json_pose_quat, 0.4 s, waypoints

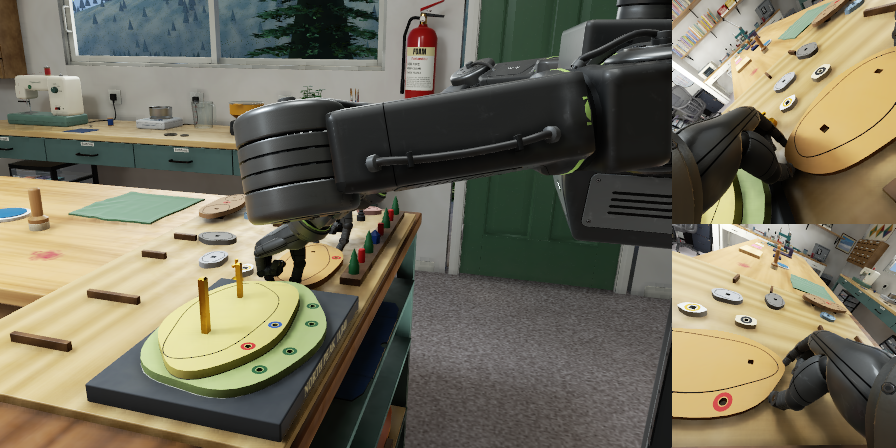R 487 -190 26, 14 31 -94, 93 -36 2, 24, tips 9 15 104, 12 67 105, 5 37 63, -8 34 56, -17 33 50. L 500 6 25, 2 -9 -100, -99 10 -3, 12, tips 6 -22 104, 12 -57 106, 5 -36 62, -8 -34 55, -18 -33 50. Base. Camera 197 739 366, 27 -92 -30, -96 -29 1
{"right": {"position": [0.487, -0.190, 0.026], "rotation": [0.088, -0.810, -0.560, -0.146], "gripper": 0.024, "thumb": [0.009, 0.015, 0.104], "index": [0.012, 0.067, 0.105], "middle": [0.005, 0.037, 0.063], "ring": [-0.008, 0.034, 0.056], "little": [-0.017, 0.033, 0.050]}, "left": {"position": [0.500, 0.006, 0.025], "rotation": [0.023, 0.668, -0.743, 0.042], "gripper": 0.012, "thumb": [0.006, -0.022, 0.104], "index": [0.012, -0.057, 0.106], "middle": [0.005, -0.036, 0.062], "ring": [-0.008, -0.034, 0.055], "little": [-0.018, -0.033, 0.050]}, "base": [0.000, 0.000, 0.000]}

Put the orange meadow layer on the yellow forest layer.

{"right": {"position": [0.488, -0.181, 0.066], "rotation": [0.090, -0.809, -0.562, -0.149], "gripper": 0.023, "thumb": [0.014, 0.015, 0.104], "index": [0.013, 0.065, 0.105], "middle": [0.005, 0.037, 0.061], "ring": [-0.008, 0.034, 0.054], "little": [-0.017, 0.033, 0.049]}, "left": {"position": [0.501, 0.008, 0.066], "rotation": [0.024, 0.668, -0.742, 0.044], "gripper": 0.000, "thumb": [0.022, -0.026, 0.104], "index": [0.013, -0.053, 0.105]}}
